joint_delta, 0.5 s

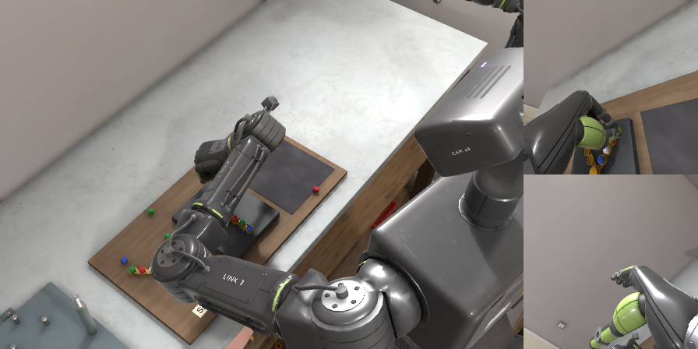R joints 40 36 34 133 -97 85 -86, 366 -256 489, 30 95 6, 95 -30 7, 96, tips 15 -12 123, 21 106 124, 4 106 125, -13 107 122, -28 104 102. L joints 63 18 -72 94 27 -104 93, 534 71 57, 1 0 -100, -86 -51 -1, 0, tips 15 -40 124, 18 -51 125, 7 -44 70, -10 -40 62, -21 -39 56. Torso joints 384. Camera -157 536 1093, 48 -41 -78, -65 -76 0

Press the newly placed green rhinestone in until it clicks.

R501501500500500500501500 L505513514520515484493501t500496499i500504499m500500496r500499498l500498497
